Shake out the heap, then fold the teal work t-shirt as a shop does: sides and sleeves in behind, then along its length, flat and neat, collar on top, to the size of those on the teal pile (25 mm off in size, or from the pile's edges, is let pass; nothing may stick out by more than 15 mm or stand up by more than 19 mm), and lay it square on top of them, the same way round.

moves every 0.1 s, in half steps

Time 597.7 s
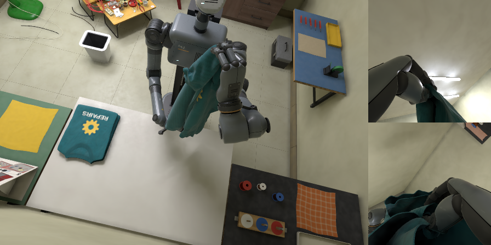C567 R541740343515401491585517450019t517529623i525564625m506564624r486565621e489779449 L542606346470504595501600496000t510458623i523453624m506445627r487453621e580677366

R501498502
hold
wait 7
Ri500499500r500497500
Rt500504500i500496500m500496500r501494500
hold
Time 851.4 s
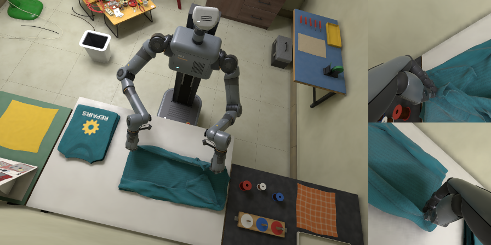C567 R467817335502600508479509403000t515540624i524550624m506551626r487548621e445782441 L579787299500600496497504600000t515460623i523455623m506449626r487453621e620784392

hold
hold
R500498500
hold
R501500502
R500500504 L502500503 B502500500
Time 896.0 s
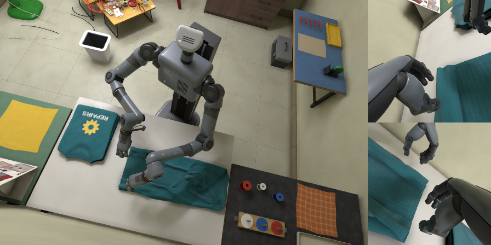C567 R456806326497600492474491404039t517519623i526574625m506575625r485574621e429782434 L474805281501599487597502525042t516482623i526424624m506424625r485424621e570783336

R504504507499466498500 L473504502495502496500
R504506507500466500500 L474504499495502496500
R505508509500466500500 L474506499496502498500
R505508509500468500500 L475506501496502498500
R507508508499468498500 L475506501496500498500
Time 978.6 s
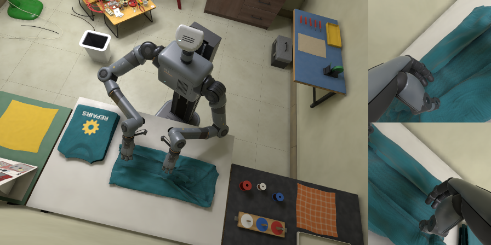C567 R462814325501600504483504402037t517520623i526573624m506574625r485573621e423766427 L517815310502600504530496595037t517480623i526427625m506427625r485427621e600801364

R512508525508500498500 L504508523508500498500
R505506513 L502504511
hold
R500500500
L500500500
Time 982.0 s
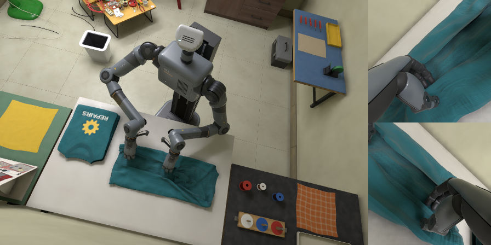C567 R464825328501600507483507402028t517525623i526569624m506569625r485570621e424771429 L518826312502600507531492595028t517476623i525431625m506431625r486432621e603802369

Rt500504500i500496500m500495500r500496500 L500500504i500505500m500505500r500505500
R502500503t500504500i500496500m500495500r500496500 L500500504t500496500i500505500m500505500r500505500
R502500503t500504500i500496500m500495500r500496500 Lt500496500i500505500m500505500r500505500
R500500504t500504500i500496500m500495500r500496500 L502500503t500496500i500505500m500505500r500505500
Rt500504500i500496500m500495500r500496500 L502500503t500496500i499506500m500506500r500505500
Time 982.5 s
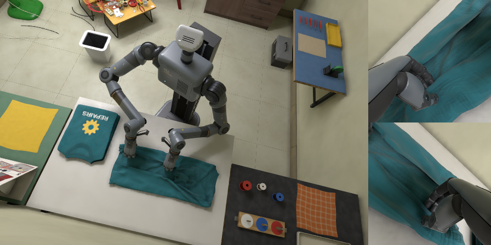C567 R464826329501600507483507402015t517531624i525563624m506561625r486563621e424770430 L518826313502600507531492595016t517471624i525438625m506439625r486440621e603802370

R502500503t500504500i500496500m500494500r500496500 L502500503t500496500i499506500m500506500r500505500
R502500503t500504500i500496500m500494500r500496500 L500500504t500495500i499507500m500506500r500505500
R500500504t499504500i500496500m500494500r500496500 L500502504t500495500i499507499m500506499r500505500
Rt499504500i500496500m500494499r500496500 L500502504t500495500i499508499m500506499r500506500
R499500503t500505500i500496500m500494499r500496500 L502500503t500495500i499507499m500506500r501506500
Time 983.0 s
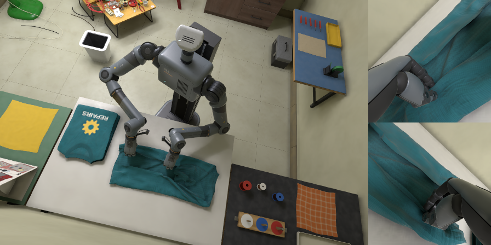C567 R464825330501600507483507402003t517536624i524558625m506553625r486558621e423770430 L518826314502600507531492595002t517465624i524447625m506447625r487447621e603802371

Rt500505500i500495500m500495500r500496500 Lt500494500m500505500r500505500
R501500502t500506500i500495500r500495500 Lt500493500
Rt500507499i500495500r500495500 Lt501489497i499507498m500504498
Rt500505499i499494499r500495500 Lt503472488i499517493m500509495
Rt501513496i499494498m500494497r500496500 Lt506459478i498525487m500514492
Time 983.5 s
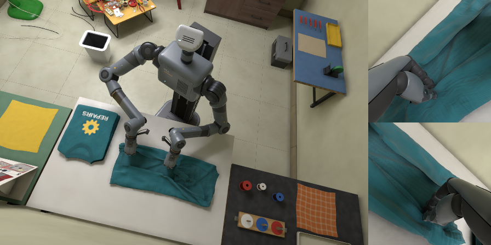C567 R464825330501600507483507402000t516538625i524553626m506551626r487551621e423770430 L518826314502600507531492595000t517464625i524450625m506450626r487452621e604802371

Rt504529488i499485493m500490494 Lt507455475i498526486m500515492
Rt506543477i498478488m500486491
Rt507545474i498475487m500485491 Lt508457475
Ri498476487
Lm500514491
hold
L500500500
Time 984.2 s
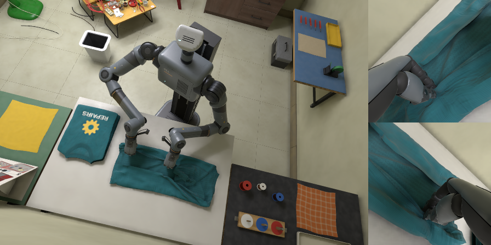C567 R464825330501600507483507402000t516541624i524551625m506551626r487547621e423770430 L518826314502600507531492595000t515462624i524450625m506451625r487452621e604802371

R499496498 L499496498
R498490497 L498492497
R499486494 L499488494
R499484491 L498486492
R498488489 L498488489
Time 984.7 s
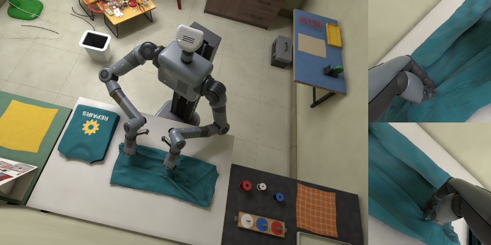C567 R464822328501600507483507402000t516542624i524551625m506551626r487547621e423769429 L518823312502600508531492595000t515461624i524451625m506451625r487452621e603802369

R497492488 L497490488
R496494484 L496492484
R495496482 L495496482
R496498486 L496498486
R498498489 L498498489
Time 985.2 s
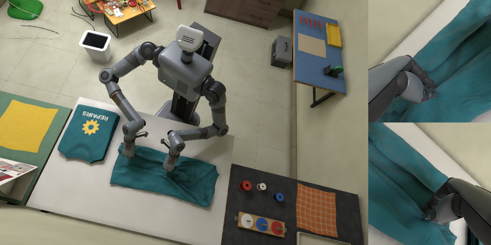C567 R463822324501600507483507402000t516542624i524551625m506551626r487547621e424769426 L517822308502600508531492595000t515461624i524451625m506451625r487452621e600802366

L499498494
R499500498
hold
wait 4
R499500494 L500500496
R497500488 L499502491
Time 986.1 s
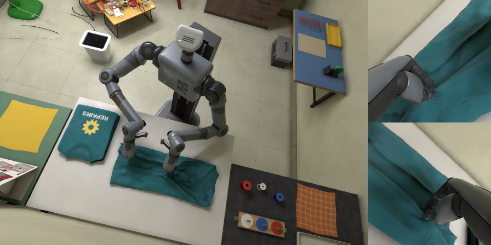C567 R462822324501600507483507402000t516542624i524551625m506551626r487547621e425769425 L517822308502600507531492595000t515461624i524451625m506451625r487452621e600802366

R497502483 L498504489e502494492
R497506483 L497506488
R497508488 L498508489
R498508492 L499510494
R500508496 L499510498
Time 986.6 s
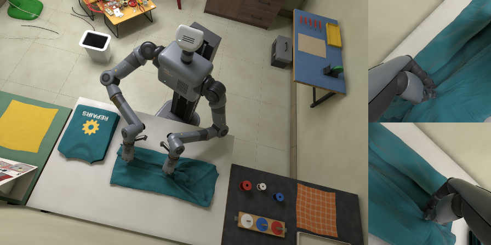C567 R462823320501600507483507402000t516542624i524551625m506551626r487547621e426769423 L516824305502600508531492595000t515461624i524451625m506451625r487452621e600801364

R500510500 L500508500
L502504499
L500502500
hold
L500500500
hold
R499500498t508541476 Lt508459476m500514492
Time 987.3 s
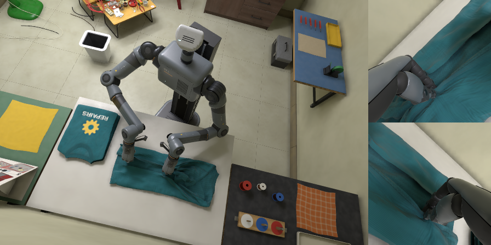C567 R462824320501600507483507402000t516542624i524551625m506551626r487547621e427769423 L516825305502600507531492595000t515461624i524451625m506451625r487452621e600801365

R499500498499502498500t505529485i499487493m500493495r499506501 L499500498497500499500t505471485i499514493m500505495r499494500
R498500497t502502496i501507499m500511499r499514501 L500500496t502497496i501493500m500488500r499487501
R498500497t501482500i502519500m500517500r498524502 Lt501515500i502480501m500480500r498475502
Rt502477500i502520500m500514499r498517500 L498500497t502520501i502479500m500483500r498482500
R501500497i501515500m500513499r499511499 L498500497i502483499m500487499
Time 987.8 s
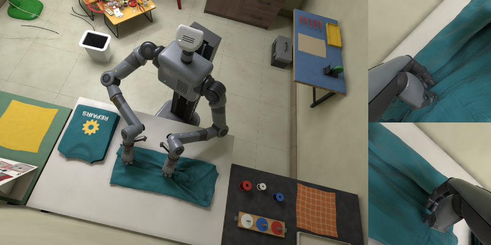C567 R461825319502600507482507402021t517529623i525567624m506566625r486569623e427770423 L516825304502600506531493595022t517472623i525434625m506433625r485431623e600801364

R500500496t500492500i501506500m500507499 Lt500508500i501494499m500494500r500497498
Ri500501500m500504500 L501498497t500502500i500499500
R499498498 L500500496
R499498498 Lt500499500
R498500497t500501500 L499500498
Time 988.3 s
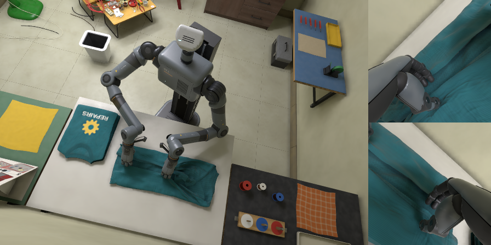C567 R461824318502600507482507402035t517521623i526573624m506572624r485573621e427770422 L516825303502600506531493595035t517479624i526428625m506427625r485428621e600801364

R500500496 L499498498
L500500496
hold
L500500500
hold
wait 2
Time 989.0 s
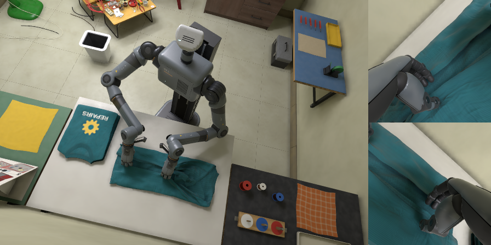C567 R461824318502600507482507402034t517521623i526573624m506572624r485573621e427769422 L516825302502600506531493595034t517478624i526428625m506427625r485428621e599801364

R499484498 L500482500
R501466497 L502464499
R508454498498496501500 L508454498498502501500
R515452498496494500500e492476493 L514450496497504502500
R530452496494490501500e495480491 L528452496497508502500
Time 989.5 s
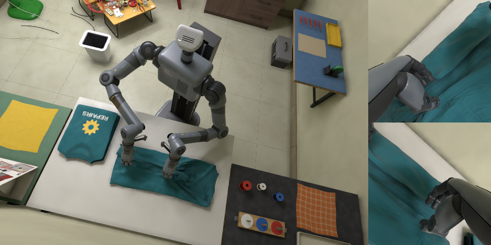C567 R463816317501600505484505401034t517521623i526573624m506572624r485573621e426766421 L517816302502600505533495594034t517478624i526428625m506427625r485428621e600799362

R544458496494486501500e502488487 L541456495494510501500
R559466494493486500500e507496484 L554462494494512501500
R567468492491486501500 L562466495495512503500
R571472491491484501500 L566470494493512504500
R572476493491484501500 L568474493492512502500
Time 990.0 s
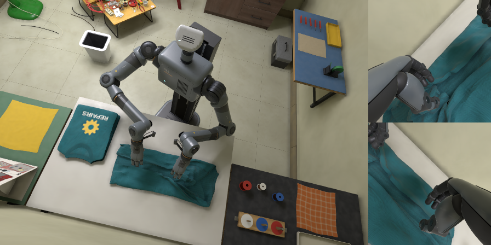C567 R477807315500600499496499400034t517521623i526573624m506572624r485573621e428764416 L530807300500600500542500591034t517478624i526428625m506427625r485428621e612796367

R569480492494484501500 L564480495494512501500
R565482493496482500500 L562482495497512502500
R562486495496480500500 L561484493497510502500
R562486495496478498500 L563484494497510502500
R563486494496478498500e518490476 L564486495497510502500
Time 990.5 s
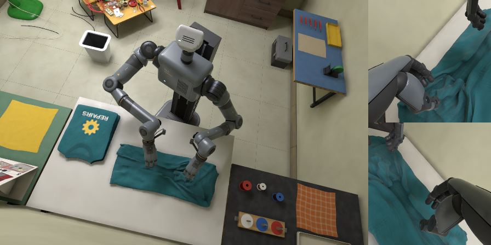C567 R497801313501600493516493402034t517521623i526573624m506572624r485573621e434764409 L550801298497600495552506585034t517478624i526428625m506427625r485428621e623793377

R565488493497478499500 L566488494497510502500
R566490494497478499500 L568492493497510502500
R564494495497480499500 L566494494497510502500
R551496496497484499500 L553496495498508501500
R534498499497488499500 L535498496498506501500
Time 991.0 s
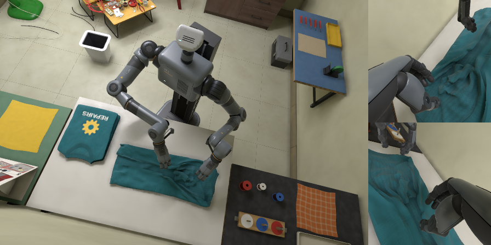C567 R513799311503600491533491406034t517521623i526573624m506572624r485573621e440762402 L566799296494600492559510580034t517478624i526428625m506427625r485428621e629790387

R515498498 L518500499
hold
R500500500
hold
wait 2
R496500500
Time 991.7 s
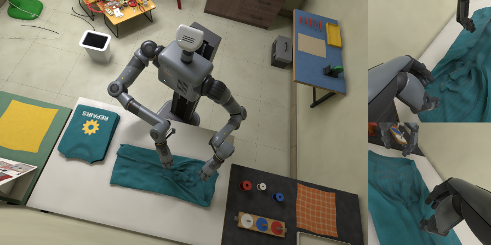C567 R516799311503599490537490408034t517521623i526573624m506572624r485573621e441762401 L569799296493599492561510579034t517478624i526428625m506427625r485428621e629790388

R494500501 L501500502 B500500503
R494500501 L505500501 B500500506
R494500501500502500500 L513500502500498500500 B500500510
R492498502 L515500503500496500500 B500500513
R486498504500502500500 L515500503 B500500516
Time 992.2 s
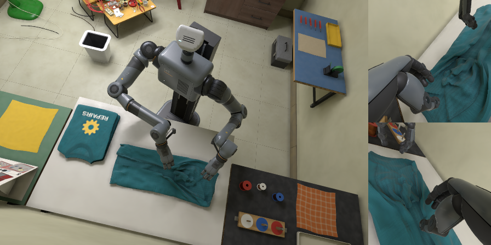C567 R517799310504599490538490408034t517521623i526573624m506572624r485573621e441762400 L574799297494599492559510580034t517478624i526428625m506427625r485428621e631790392

R480500505500504500500 L514498504500498500500 B500500518
R475500505500506500500 L509498504500498500500 B500500519
R471500505500508500500 L506500503500498500500 B500500520
R466500506500508500500 L505500501 B500500521
R465500507500508500500 L505500501 B500500522
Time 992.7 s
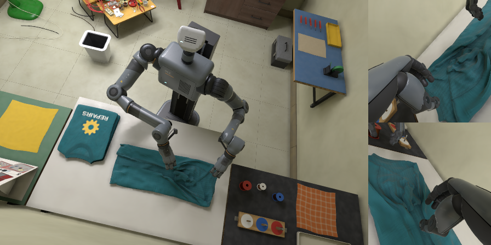C567 R520799310504599490540489409034t517521623i526573624m506572624r485573621e440763396 L588798301494599491550511586034t517478624i526428625m506427625r485428621e635789401

R463500508500508500500e476496518 L505500501 B500500522
R461500509500508500500 L504500502500498500500 B500500522
R460500507500508500500 B500500522
R462500506500508500500 L497500499 B500500521
R462500506500508500500 L495500499 B500500519
